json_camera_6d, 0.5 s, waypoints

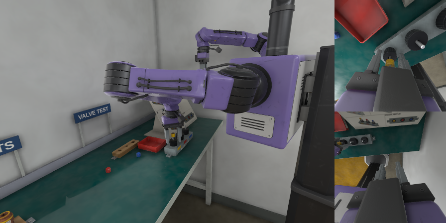R 212 -214 972, 5 96 28, 41 -27 87, 31. L 30 138 808, 5 96 28, 96 -12 24, 49. Base. Camera 419, -5 -96 -27
{"right": {"position": [0.212, -0.214, 0.972], "rotation": [-0.912, -0.070, 0.403, 0.407, -0.271, 0.872], "gripper": 0.031}, "left": {"position": [0.030, 0.138, 0.808], "rotation": [-0.259, -0.254, 0.932, 0.964, -0.121, 0.236], "gripper": 0.049}, "base": [0.000, 0.000, 0.000]}

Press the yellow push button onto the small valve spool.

{"right": {"position": [0.212, -0.214, 0.972], "rotation": [-0.912, -0.070, 0.403, 0.407, -0.271, 0.872], "gripper": 0.031}, "left": {"position": [0.030, 0.146, 0.811], "rotation": [-0.191, -0.265, 0.945, 0.980, -0.102, 0.170], "gripper": 0.025}, "base": [0.000, 0.000, 0.000]}
